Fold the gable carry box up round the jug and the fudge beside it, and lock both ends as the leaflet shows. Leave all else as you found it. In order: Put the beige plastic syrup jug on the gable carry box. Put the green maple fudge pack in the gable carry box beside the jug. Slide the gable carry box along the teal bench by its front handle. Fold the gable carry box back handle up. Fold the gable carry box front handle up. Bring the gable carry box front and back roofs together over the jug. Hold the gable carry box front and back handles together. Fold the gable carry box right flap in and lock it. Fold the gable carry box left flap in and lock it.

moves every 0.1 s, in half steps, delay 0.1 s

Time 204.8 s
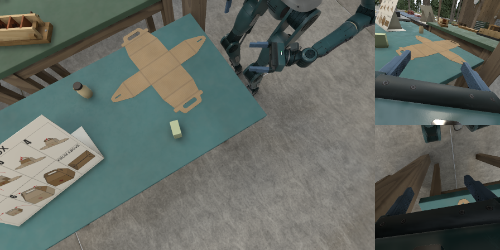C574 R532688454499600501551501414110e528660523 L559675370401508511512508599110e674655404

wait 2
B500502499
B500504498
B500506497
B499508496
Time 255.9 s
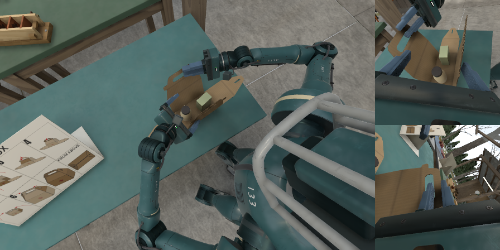C574 R491656343402510482487402516017e619660357 L494661309544550575562543435110e465671203

R518500479508500506500 L475500521502492501500
R508502489 L475500524500494500500
R501502498500500500500 L474502528498498499500
L480506527494504495500
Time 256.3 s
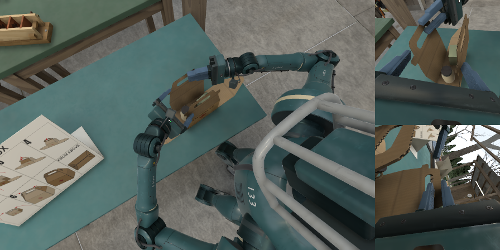C574 R495655338402506482492401509017e623664353 L488661314539550577566543439110e464670206

L487510521489508492500
L494512518482512487500
L499516514477514484500
L502516514477514484500
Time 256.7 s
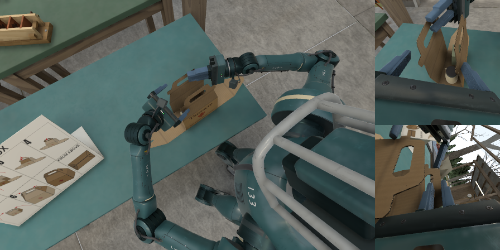C574 R495655338402506482492401509017e623665353 L485663319547553570565533432110e464666214

L502514514476514485500
L503510512475512487500
L506506512475506490500
L510504510476498500500
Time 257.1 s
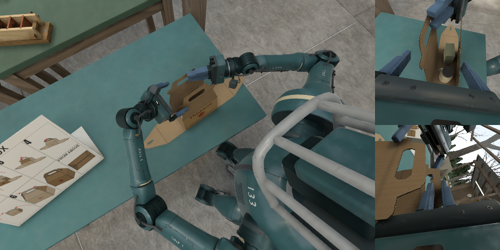C574 R495655338402506482492401509017e622665353 L485666322561558554560512421110e466660224

R502504501500500500512 L511500508477494508500
L508498506485494507500
hold
hold
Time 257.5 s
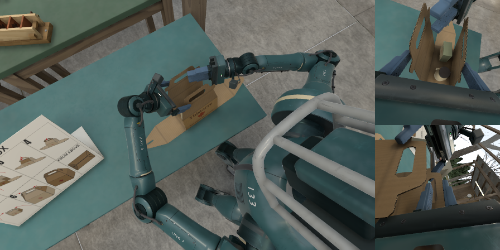C574 R495656338402506482492401509027e623664353 L487666324558567546562500421110e466654229

R502498501
R514500508
R527502517498500499500e532484484 L501500498502500501490
R539504521497500498500e536520457 L506500492499500504490
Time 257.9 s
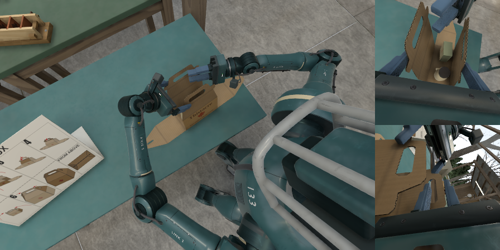C574 R496656339402506482492401509029e625662353 L487666324558567546562500422110e466654229

R548506523492500497500e536544440 L512500487496500505490
R549510518484500491500e533534445 L513500485494500505490
R547516517479500485500e529516457 L513500485494500505490
R544520517476498482500e525504466 L514500488495500506490
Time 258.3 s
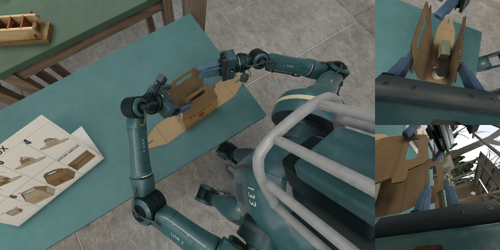C574 R506657343402509482488402516029e632668342 L489666322556570545562500422090e465654228

R542522521476498482500e520502473 L514500488495500506478
R543522522476500482500 L518500493495500506500
R543522522476500482500 L522500501495500506490
R543520522476498482500 L532500514496500505490
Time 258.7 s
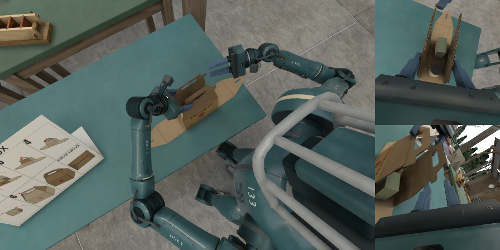C574 R516662348404519479475409533029e638669335 L492666319552574542562500422066e464653227

R545520520476498482500 L540502524496500505490e518498533
R545522520477500481500 L543504529495500506486e520492537
R545520520477500481500e510494490 L544504527495500506483e520488537
R543518519476498482500e501508488 L543502526496500505500
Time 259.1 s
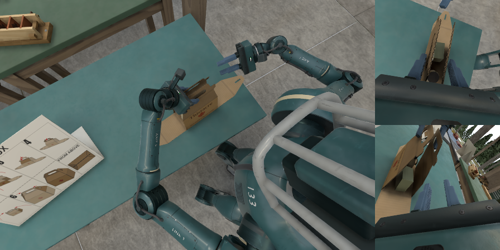C574 R526667352407528474463421549029e641667331 L500666324549578539562500422043e467652233

R540518519476498482500e497514490 L540502527498500503497
R533518516481500486500 L534502525
R525514513485500489500 L523502519
R514506505 L513500509
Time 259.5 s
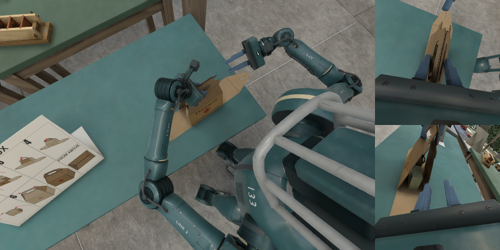C574 R535671356411534468454436561029e641669329 L509667329547580537562500421032e472649240

L505500504
R500500500
L500500500500500500503
R498500499498500499493
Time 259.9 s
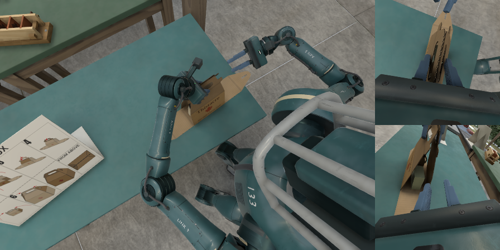C574 R537671357412535467452439563029e642668329 L510667331547580538562500422032e473649241

R491496486490500493500e494502508 L500500500500500500497
R484490474482500487486e489504515
R480488466477500484500
R480488463476500482495
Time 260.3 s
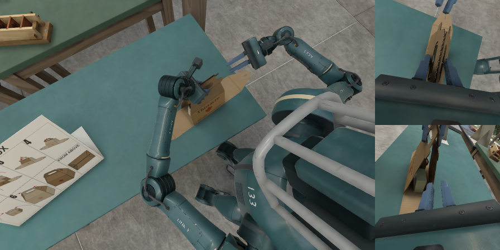C574 R535670354414537464449446567014e641668331 L510667331547580537562500422032e473649241

R479488460474500481500e491486526
R479486460474500481492e484498525 L502500501
R481488469479500485500 L512500507
R488490476484500488500 L523500512501502498503
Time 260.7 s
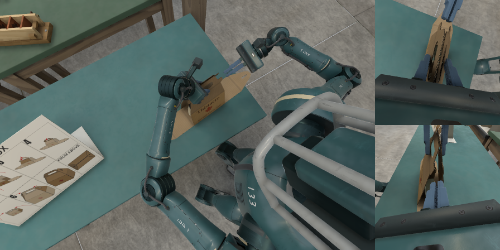C574 R530667346420541457443468576000e639665336 L511667331547580538562501422032e473649241

R495494486489500495500 L531498515501504498500
R498498496 L535498516
R498500499500500500500 L531500515501502498500
L522500511
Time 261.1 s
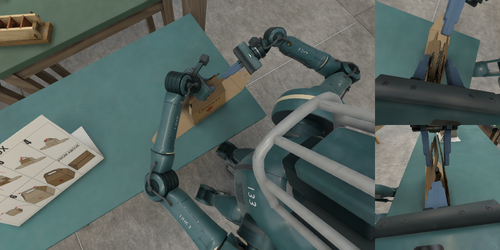C574 R528666342422542454442478578000e638664339 L517666334548579537560500420035e476648245

L511500505
hold
hold
hold
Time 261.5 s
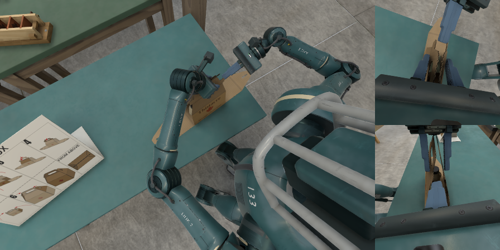C574 R528666342422542454442477578000e638664339 L520666335549579537560500420035e477648246

R515510511498500499510 L501504498505500494500
R530522524497500498508 L501506498509500487497
R544532535495500496500 L498514499509500487509
R555540543494500495500 L499522502508500486500
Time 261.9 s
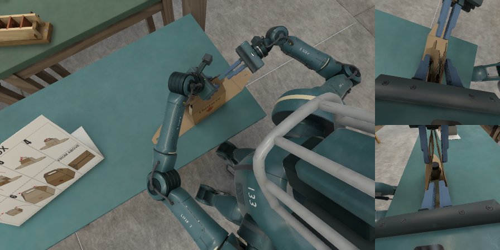C574 R533669346422542453441479578006e639665337 L520666335552575540560501420032e476650245

R563546549492500494504 L500534503505500489500
R566548553492500494506 L500544503
R566550553490500493500e499518484 L500552503
R568550552490500493504e494518491 L500540503
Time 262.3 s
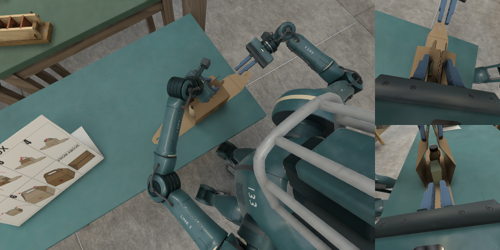C574 R547679356424542451441486579012e641667331 L520670335554573541560501420035e476654243

R568548552492500494500e497504500 L500522503
R567548551492500494503 L500510503505500494490
R567550551493500492500 L499502502504500495490
R565550550493500492500 L500498500502500494490
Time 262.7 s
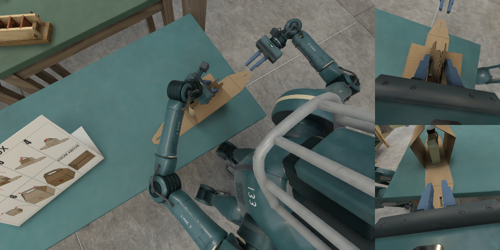C574 R562690367426542448441495580019e640669330 L520673335555572542560501420028e476657242

R551550539495498494500
R533552526496498495500 L499504502502500497497
R517546515
R504536505
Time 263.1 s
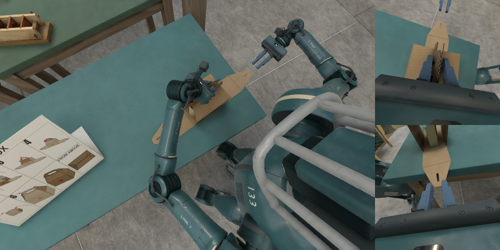C574 R572701375428542445440500580019e638669335 L520673335555572542560501420021e476657242

R499520502 L500504500
hold
hold
R500500500
L500500500500500500500
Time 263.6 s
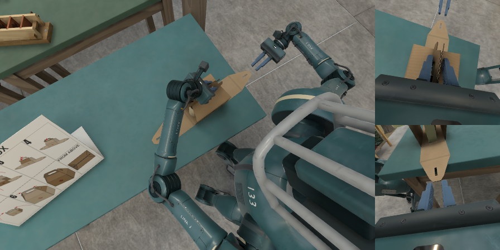C574 R572705375428543445440500580019e637670335 L520673335555572542560501420021e476657242

hold
hold
hold
hold
L500504500501500498490
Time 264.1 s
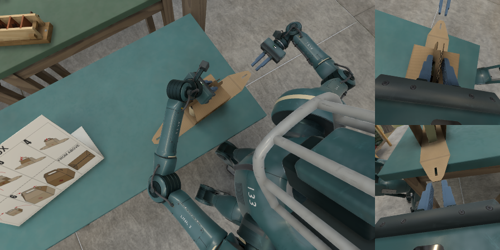C574 R572705375428543446440500580019e637670335 L520672335555572542560501420021e476656242

L500504500501500498490
L499506502500500500490
L499506502501500498494
L500506500500500497494
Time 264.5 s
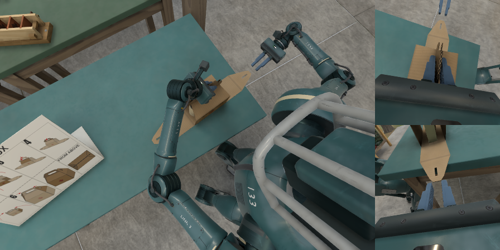C574 R572705375428543446440500580019e637670335 L520672335555572542560501420007e476656242

hold
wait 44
L499502502
R499500502499500502500 L499494502501500496500
R498498503 L498486499503500492500
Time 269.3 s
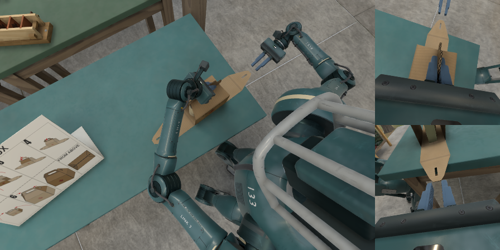C574 R572705375428543446440500580019e637670335 L520672335555572542560501420004e476656242

L495486496505500489500
R500500500500502500500 L489488495508500489500
R500500500 L488488493509500487500
R495500496 L489488492509500487500
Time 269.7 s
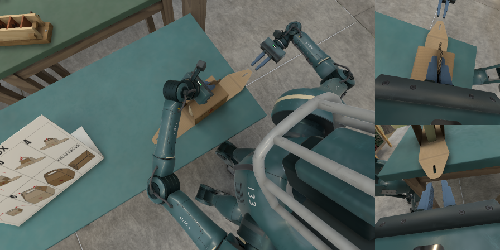C574 R572704375427542446440500580019e637670335 L518669334558569543560500420004e475656241

R477500484 L490492493508500489500
R461498472 L494496495506500492500
R452490465
R450478463
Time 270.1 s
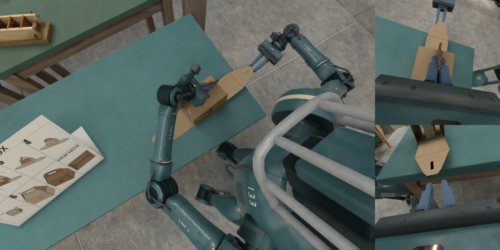C574 R568704372427542446440500580019e637671333 L516667333561564546560500420004e474659238

R461456469
R467436474 L503500502
R464432474 L506500505
R464432474 L506504505502498497500
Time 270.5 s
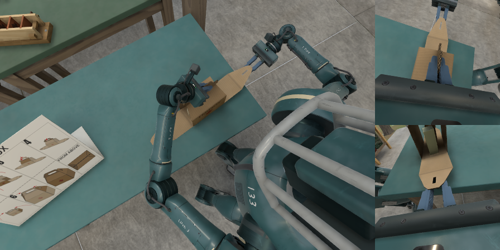C574 R559695365427542446441500580019e639671331 L516667332561565545559500419004e474658238

R459438468 L511506508500498500500
R454442464 L513508512499498502500
R452448465 L513510512499500502500
R447456464 L511514508498500503500
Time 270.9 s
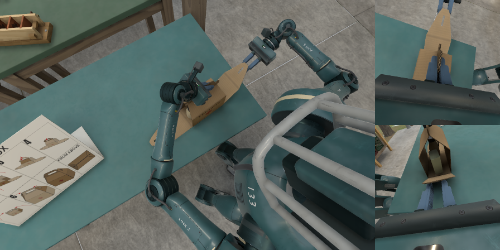C574 R550681359427542446441500580019e639669332 L518668334559568544560500420004e475657240

R445466460e493484522 L508512506498500503500
R447474461e490486525 L506510505498500503500
R456482468498500499500
R471488479
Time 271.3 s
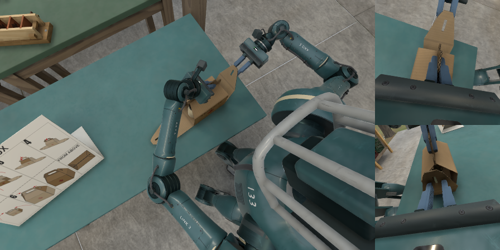C574 R538673350427542446440500580019e637667337 L519670335557570543560500420004e476656242

R487496491
R497498498
hold
hold
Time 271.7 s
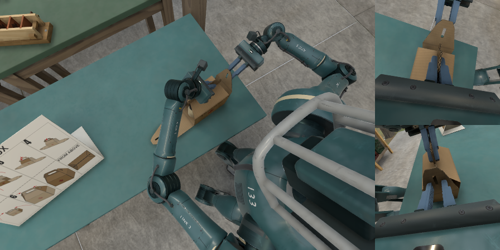C574 R534671347427542446440500580019e636666339 L519670335557570543560500420004e476656242

L504492498
R498502499 L505484496
R484500491 L502486497
R471500482 L500496500
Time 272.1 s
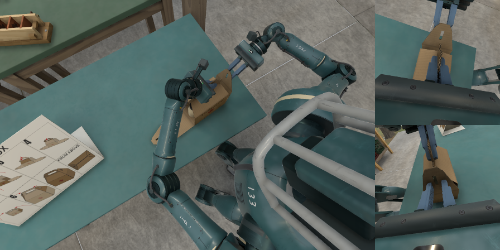C574 R533672346427542446441500580019e636666339 L520668335557570543560500420004e476655242

R471500479
R476500482500502500500
R479500487
R482500487
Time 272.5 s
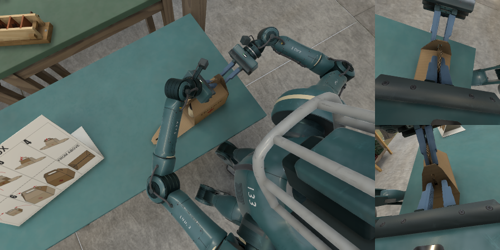C574 R527671342427542447441500581019e634665342 L520667335557570543560500420004e476655242

R484500488
R484500488
hold
hold
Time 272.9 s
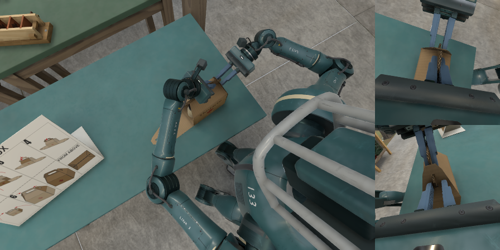C574 R524671341427543447441500581019e633665344 L519668334557570543560500420004e475655242

hold
R501496498 L509500501
R510490503499498502503 L506500502500500500508
R514486508
R515484511501500498508 L500500500500500500518
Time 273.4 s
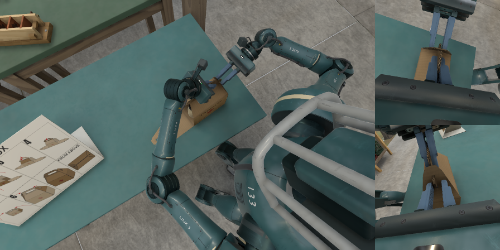C574 R525670341427542446441500581022e633665343 L519667334557570543560500420006e475655242

R508480506502500497500 L497498498
R500478497504500495507 L494496495
R495478494504500495500 L487482491
R492478494502500497507e495480516 L477464484
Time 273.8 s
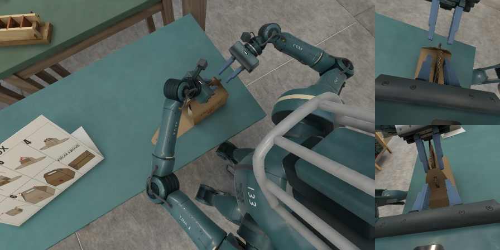C574 R527666342428544447441500581037e633664344 L519667334557570543560500420024e475655241

R492480494502500497500 L466446475
R491480491504500495506 L456436468
R488482489504500495500 L443452456
R482484487502500497500 L430478447
